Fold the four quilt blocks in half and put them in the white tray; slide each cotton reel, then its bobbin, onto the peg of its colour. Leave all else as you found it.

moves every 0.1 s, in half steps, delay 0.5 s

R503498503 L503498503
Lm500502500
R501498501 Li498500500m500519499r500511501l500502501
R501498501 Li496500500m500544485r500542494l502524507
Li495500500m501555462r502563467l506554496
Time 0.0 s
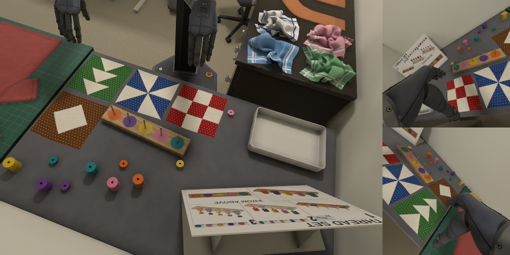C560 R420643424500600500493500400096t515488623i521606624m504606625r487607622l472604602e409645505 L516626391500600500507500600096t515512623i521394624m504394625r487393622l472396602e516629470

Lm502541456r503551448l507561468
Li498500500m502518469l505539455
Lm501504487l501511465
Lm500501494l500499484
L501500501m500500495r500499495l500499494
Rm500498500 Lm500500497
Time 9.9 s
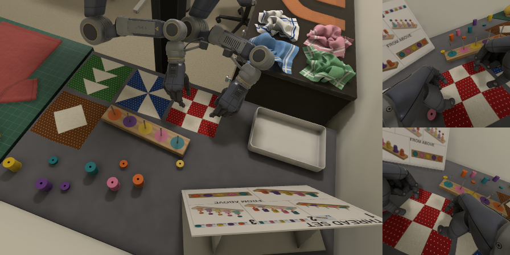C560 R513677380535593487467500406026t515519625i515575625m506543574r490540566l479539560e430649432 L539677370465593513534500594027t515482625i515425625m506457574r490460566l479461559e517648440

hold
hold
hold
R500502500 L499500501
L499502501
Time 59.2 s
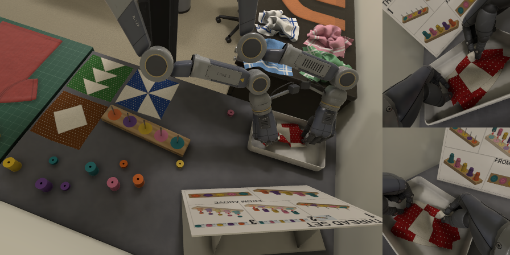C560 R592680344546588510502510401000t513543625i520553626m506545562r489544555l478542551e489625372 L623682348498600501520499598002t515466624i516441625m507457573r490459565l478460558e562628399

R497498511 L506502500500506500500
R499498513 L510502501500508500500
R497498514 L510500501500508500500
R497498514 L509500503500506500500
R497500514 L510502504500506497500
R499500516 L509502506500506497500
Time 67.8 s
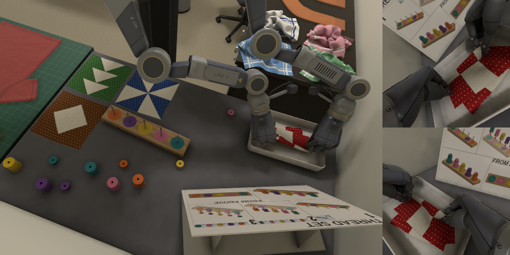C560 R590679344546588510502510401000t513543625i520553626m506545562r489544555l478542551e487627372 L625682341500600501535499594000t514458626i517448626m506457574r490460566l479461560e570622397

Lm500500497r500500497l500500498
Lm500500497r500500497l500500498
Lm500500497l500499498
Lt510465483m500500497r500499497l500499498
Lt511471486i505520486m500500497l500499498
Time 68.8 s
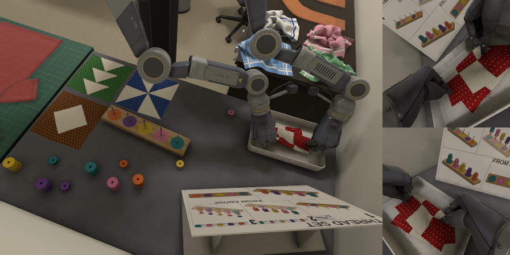C560 R590679344546588510502510401000t513543625i520553626m506545562r489544555l478542551e487627372 L626682341500600501535498594000t508449622i519462620m506455566r490460558l479460553e570622397

Lm500501498
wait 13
L497492500i504519487m500501499e501490493
L496486499500502500500t509484492i502509494m500502500r500501502l500501501e501488490
R496496501 L494478497499502501500t507510501i498484504m500501502r500503504l501501503
L492474500500504503500t504528503i496469506m500503505r500503509l501503506
R496494501 L490478499t503534503i496467505m500502505l501502505
L489486497501504501500t503530503i497471505m500501505r500500505l500501503
R496496501 L486492497500506503500t504514500i500486500m500500502r500500502l500500502
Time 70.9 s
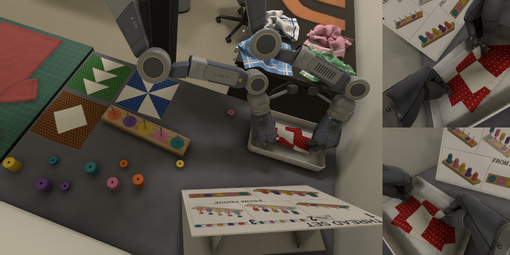C560 R590679344546588510502510401000t513543625i520553626m506545562r489544555l478542551e487627372 L625682341500600502535498594000t508449622i519462620m506453566r490457556l478458551e570622396

R496494501 L482496496500508503500t504505500i500493500m500500502l500500502
L475498494500510503500i499496500r500500501
R499496501 L472496495501510501500m500501502l500500502
R499496501 L473498496501508501500
R497494503 L475498497501508501500
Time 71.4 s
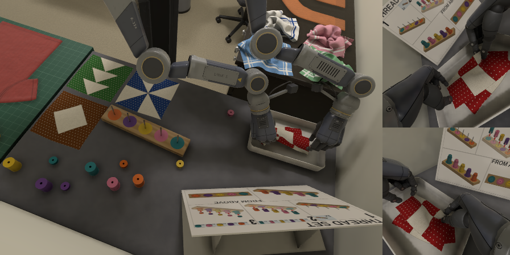C560 R589679344546588510502510401000t513543625i520553626m506545562r489544555l478542551e486627372 L623677340499600502539499592023t511480624i516429625m506456572r490460565l479461557e570620395

L482500499
L492504500501502501500
L496508501
L499508501
L496506501
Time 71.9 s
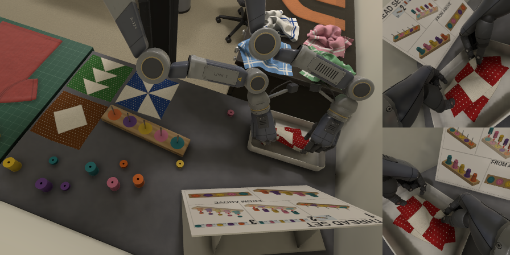C560 R589678344546588510502510401000t513543625i520553626m506545562r489544555l478542551e486627372 L618677338497600503545499589028t515483624i515424625m506456574r490460566l478461560e568620394

R497498500
hold
hold
L496500499
L494504494501500499500
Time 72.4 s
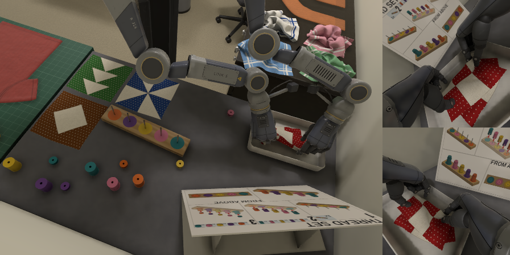C560 R589678344546588510502510401000t513543625i520553626m506545562r489544555l478542551e486627372 L616679338496600504548499588028t515483624i515424625m506456574r490460566l478461560e568621395

L494508494
L494510497501500499500
L496510501
L497506503
L499502501
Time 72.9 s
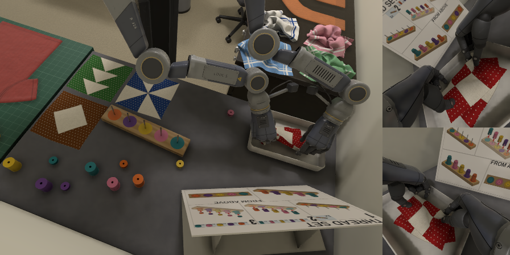C560 R589678344546588510502510401000t513543625i520553626m506545562r489544555l478542551e486627372 L616680338496600504548499588028t515483624i515424625m506456574r490460566l478461560e568621394

hold
hold
Lt500495500i500505500
hold
Lt500495500
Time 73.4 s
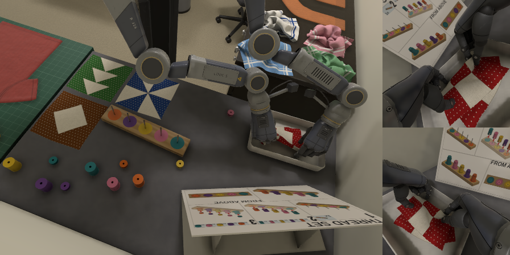C560 R589678344546588510502510401000t513543625i520553626m506545562r489544555l478542551e486627372 L615682337496600505548498588028t515483624i515424625m506456574r490460566l478461560e568621395

Lt500496500i500505500
Lt500496500i500505500
Lt500496500i500505500
Lt500496500i500506500
Lt500496500i500506500
Lt500496500i500507500
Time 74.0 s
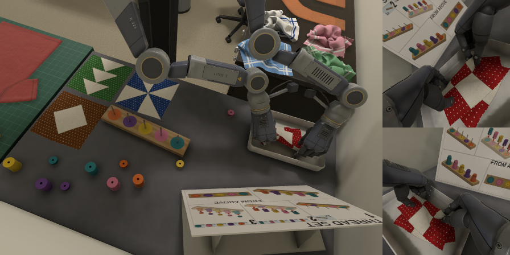C560 R589678344546588510502510401000t513543625i520553626m506545562r489544555l478542551e486627372 L615682337496600504548498588022t515478624i515426625m506457574r490460566l478461560e568621395

Lt500496500i501507500
Lt500496500i501508499
Lt500496500i501508499
Lt499496500i500507500
Lt499496500i500505500
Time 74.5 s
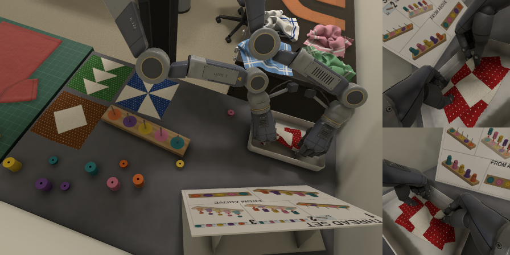C560 R589678344546588510502510401000t513543625i520553626m506545562r489544555l478542551e486627372 L615682337496600504548498588013t515472624i515432626m506457574r490460566l478461560e568621395

Lt500495500i501506500
Lt500495500i501507500
Lt500495500i501506500
Lt500495500i501507499
Lt500494500i501507498
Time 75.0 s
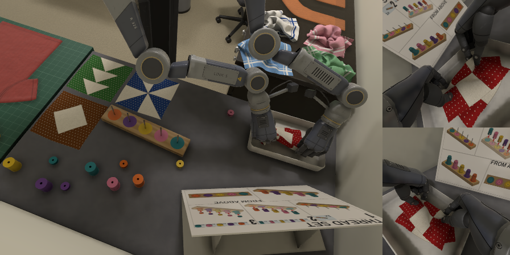C560 R589678344546588510502510401000t513543625i520553626m506545562r489544555l478542551e486627372 L615682337496600504548498588003t515466625i516441626m506457574r490460566l478461560e568621395

Lt500493499i500503499
Lt501487495i502515495m500500499r500500499l501500499
Lt503475489i505527488m500500497r500500497l501500497
Lt505466482i508537480
Lm500500497r500500497l501500497
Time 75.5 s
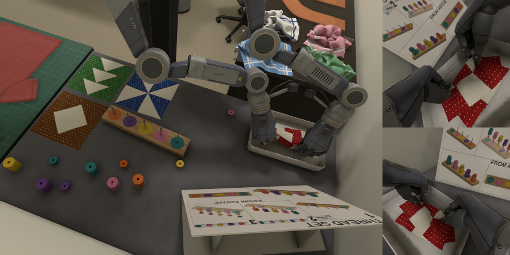C560 R589678344546588510502510401000t513543625i520553626m506545562r489544555l478542551e486627372 L615682337496600505548498588000t515461625i516446626m506457574r490460566l478461560e568621395

Lm500500497r500500497l501500497
Lm500500497
Lm500500497r500500497l500500498
Lm500500497r500500497l500500498
Lm500500497l500500498
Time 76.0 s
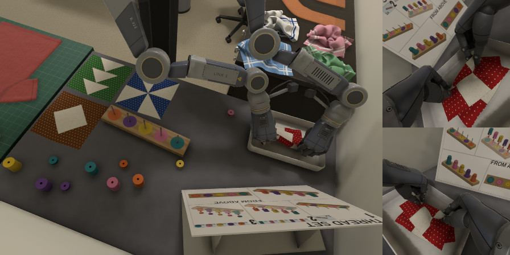C560 R589678344546588510502510401000t513543625i520553626m506545562r489544555l478542551e486627372 L615682337497600505548498588000t515460625i516447626m506456572r490460563l479461557e568621395

Lm500500497r500499498l500499498
Lm500500497
hold
Lm500499498r499499499l500499499
hold
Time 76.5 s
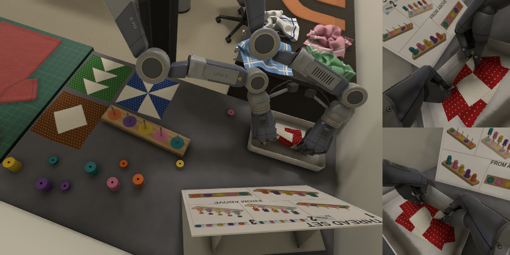C560 R589678344546588510502510401000t513543625i520553626m506545562r489544555l478542551e486627372 L615682337497600505548498588000t515460625i516447626m506456567r490460559l479461553e568621395

Lr500499499l500499499
Lr500499499
Lr500498499
hold
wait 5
Le506506508
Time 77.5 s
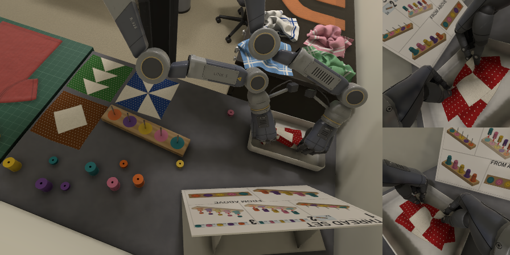C560 R589678344546588510502510401000t513543625i520553626m506545562r489544555l478542551e486627372 L615682337497600505548498588000t515460625i516447626m506455563r490457556l478459551e568621395

Le510514516
Le513516518
Le514514520
L497500503
R499496501 L497494503501500499500e509506511
R499492501 L496488501504500499500e507504507
R500488503 L497480503506500497500
R499488504 L499476504506500497500
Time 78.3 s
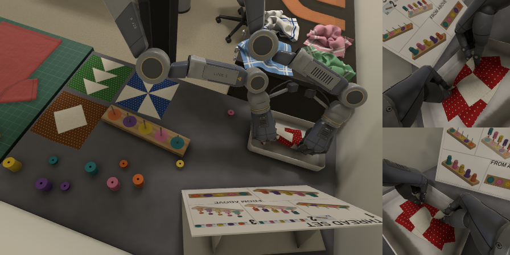C560 R589678344546588510502510401000t513543625i520553626m506545562r489544555l478542551e486627372 L615682337497600505548497588000t515460625i516447626m506455563r490457556l478459551e570624398

R500488506 L500478506
R501490507 L501482507503500497500
R503492508 L500484508
R501494510 L500488511
R501494510 L503490514
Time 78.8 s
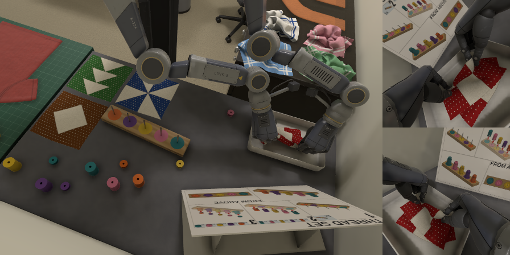C560 R590676344546588510502510401000t513543625i520553626m506545562r489544555l478542551e486627372 L615679337498600509548493588000t515460625i516447626m506455563r490457556l478459551e571625399

R501494513 L506492517
R504496516 L506494520
R504496518 L504494521
R504496518 L504494521
R503498517 L506496523
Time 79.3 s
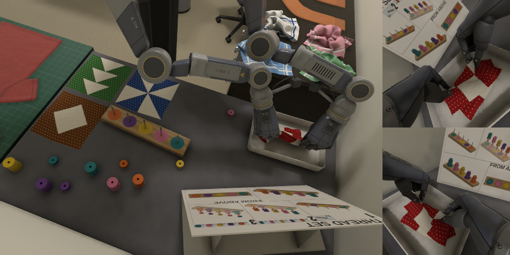C560 R591674346546588510502510401000t513543625i520553626m506545562r489544555l478542551e487626372 L616675339500600510548492588000t515460625i516447626m506455563r490457556l478459551e570625399

R503498514 L506498520
R503500514 L506498520
R503500514e508492500 L504500518
R503502514 L504500518
R501502513 L504500518
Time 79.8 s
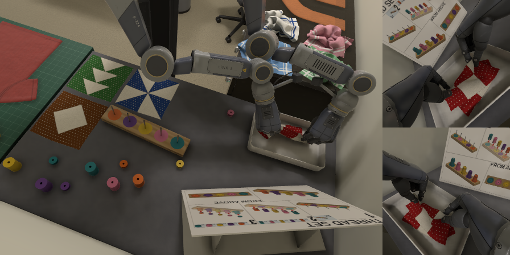C560 R592674350546588510502510401000t513543625i520553626m506545562r489544555l478542551e489626373 L618674344499600510548492588000t515460625i516447626m506455563r490457556l478459551e570626401

R501504513 L504502518
R500504508 L503502514
R500502506 L500500508
R499500504
L497498503
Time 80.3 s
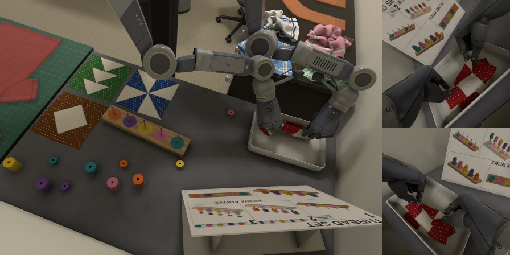C560 R594674354546588510502510401000t513543625i520553626m506545562r489544555l478542551e491625374 L621674349499600510548492588000t515460625i516447626m506455563r490457556l478459551e571628403

hold
hold
R497492503 L497492503
R497486503 L499486504
R499480504 L499480504
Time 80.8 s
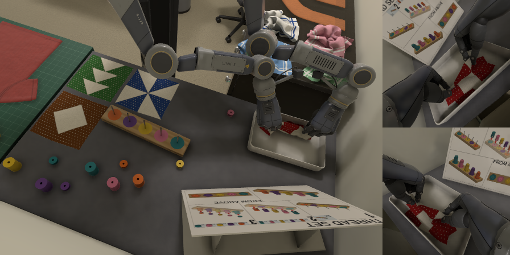C560 R595675355546588510502510401000t513543625i520553626m506545562r489544555l478542551e491625375 L622675352499600510548492588000t515460625i516447626m506455563r490457556l478459551e571629404

R500478508 L500476506
R501480513 L500478508
R501484513 L501484510
R501486513 L500488511
R503488514 L501490513
R503488517 L503494514e510504510
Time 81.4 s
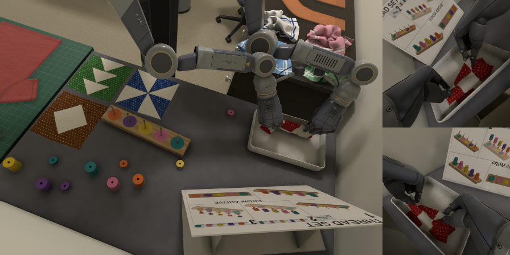C560 R595672356546588510501510401000t513543625i520553626m506545562r489544555l478542551e492625375 L622672353500600510548492588000t515460625i516447626m506455563r490457556l478459551e571628404

R504490521 L503496514e511506514
R506492523 L504496518e511506514
R504494521 L504496518e510504513
R503496520 L502496516e509504511
R502498516 L500496511e509504508
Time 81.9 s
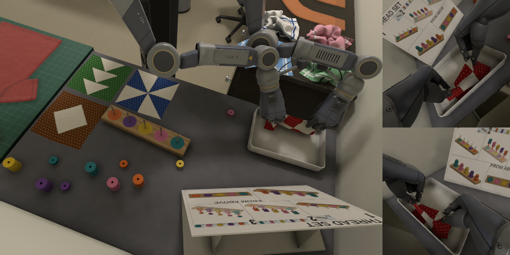C560 R596668360546588510502510401000t513543625i520553626m506545562r489544555l478542551e493624376 L623669355500600510548492588000t515460625i516447626m506455563r490457556l478459551e572629405

L500498506e507502504
hold
hold
hold
hold
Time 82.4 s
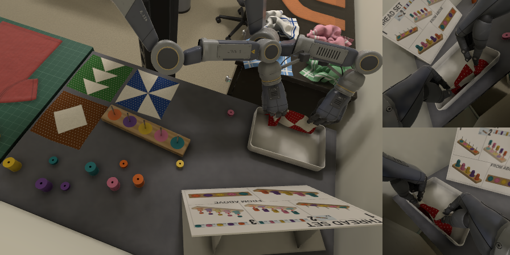C560 R598667365546588510502510401000t513543625i520553626m506545562r489544555l478542551e495623377 L624668359500600510548492588000t515460625i516447626m506455563r490457556l478459551e574630408

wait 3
R500496508 L500498508
R501496513 L502498516
R501496513 L503498517
R500498508 L503500511
R497504497 L497506500
R493510487 L493512490
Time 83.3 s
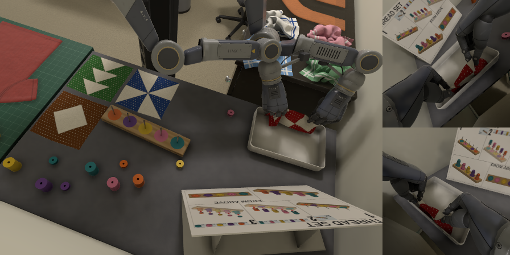C560 R598667365546588510502510401000t513543625i520553626m506545562r489544555l478542551e496623377 L625668360499600510548492588000t515460625i516447626m506455563r490457556l478459551e575631408

R490514482 L490514484
R489514483 L491514483
R490514484 L493510484
R491512486 L491508486
R491512486 L491508486
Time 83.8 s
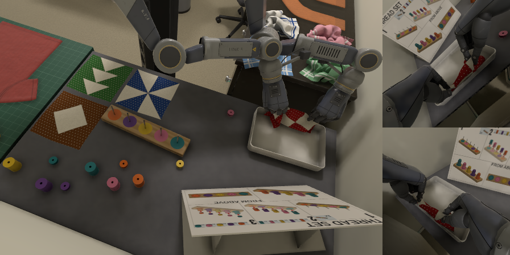C560 R598668366546588510501510401000t513543625i520553626m506545562r489544555l478542551e496623378 L625670361499600510548492588000t515460625i516447626m506455563r490457556l478459551e575631409

R490512484 L490510484
R491514486 L490510484
R491514486 L491510486
R491514486 L491510486
R491514486 L491512486
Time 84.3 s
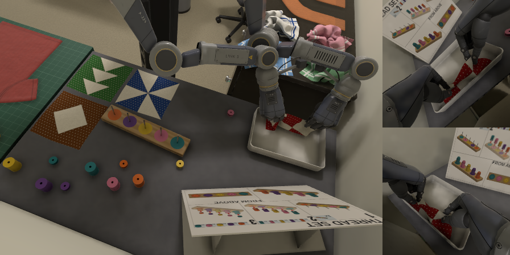C560 R597672361546588510502510401000t513543625i520553626m506545562r489544555l478542551e494625377 L624673357499599510548492588000t515460625i516447626m506455563r490457556l478459551e574631409

R491514489 L491512489
R491514489 L491512489
R494512492 L493510490
R494508494 L496506493
hold
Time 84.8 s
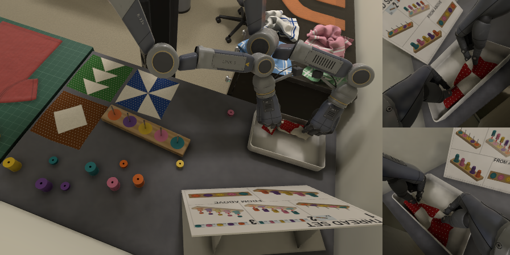C560 R595676358546588510502510401000t513543625i520553626m506545562r489544555l478542551e492626377 L622676353499599510548491587000t515460625i516447626m506455563r490457556l478459551e573631408

R497500500
hold
hold
hold
hold
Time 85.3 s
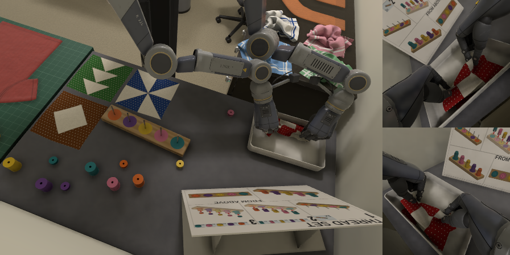C560 R594680355546588510502510401000t513543625i520553626m506545562r489544555l478542551e491627376 L621680350499599510548491587000t515460625i516447626m506455563r490457556l478459551e573630407

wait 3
L497496500
L496496499t504472486i506528485m500500501r500500501l500500501
L494494494t502492495i502508495m500501506r500503503l500501503
L494492494t500511499i499488500m500501509r500504506l501502507
L496486496t500516500i498481501m500502506r500501505l501501504
L497478497t500519501i498481500m500500502r500500504
L497472497t500510500i499491499m500500502r500500502l500500502
L499472499t500503500i500499499r500500502
L504480499500498500500t500499500m500500502r500500502
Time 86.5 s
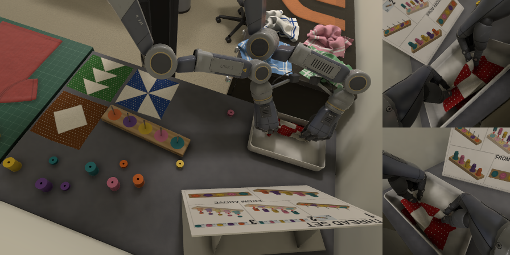C560 R594680355546588510502510401000t513543625i520553626m506545562r489544555l478542551e491627376 L621679349499600510548492588000t515460625i516446626m506456565r490458557l478459552e573630407

L511488500497496500500m500500502r500500502l500500502
L520492500494492500500i500501500r500500502
L528494500492488500500i500501500
L527496501490488499500
L520496503492490500500l501501500
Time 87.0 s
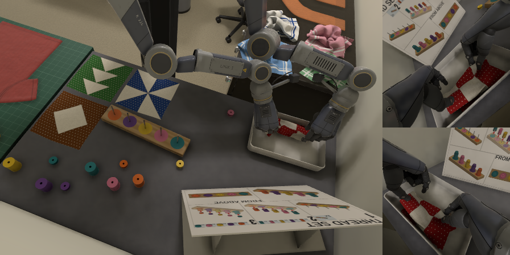C560 R594680355546588510502510401000t513543625i520553626m506545562r489544555l478542551e491627376 L621674348500600510548492588020t515478624i515429625m506457572r490460563l478460558e573629406

L509498503
hold
L497498500
hold
L496498501t500502500i500498500
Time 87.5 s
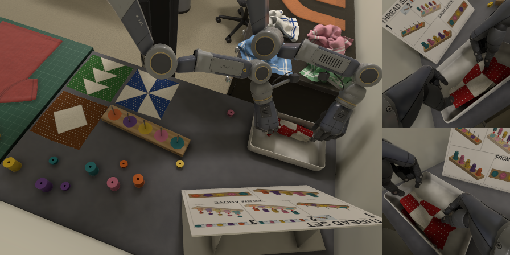C560 R594680355546588510502510401000t513543625i520553626m506545562r489544555l478542551e491627376 L627672347499600504540497591019t515477624i515429625m506457574r490460566l478460560e576628406

L489498497500504500500
L480498494501506501500
L473500490501508501500t500501500
L469502489501510501500
L467504490503510503500
L473504493503508503500
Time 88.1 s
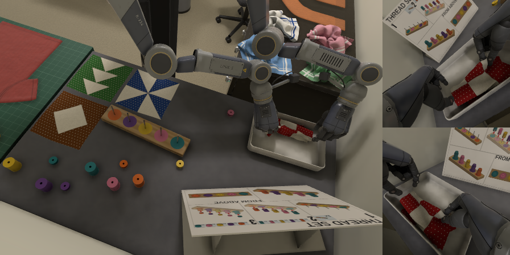C560 R594680355546588510502510401000t513543625i520553626m506545562r489544555l478542551e491627376 L628672347499600502538498592019t515477624i515429625m506457574r490460566l479461560e576628406

L480506497
L484510502500502500500
L489518503500502500500
L492522503
L494526503
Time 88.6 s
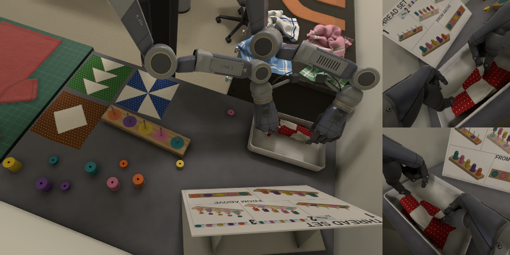C560 R594680355546588510502510401000t513543625i520553626m506545562r489544555l478542551e491627376 L621673345497600505546497589022t515479624i515428625m506457574r490460566l479461560e574628405

L496526501
L496520501
L499512501
L499504501
hold
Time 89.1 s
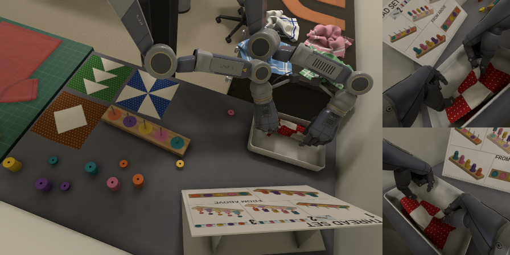C560 R594680355546588510502510401000t513543625i520553626m506545562r489544555l478542551e491627376 L618677345496600505548497588022t515479624i515428625m506457574r490460566l479461560e573629406

hold
hold
hold
hold
hold
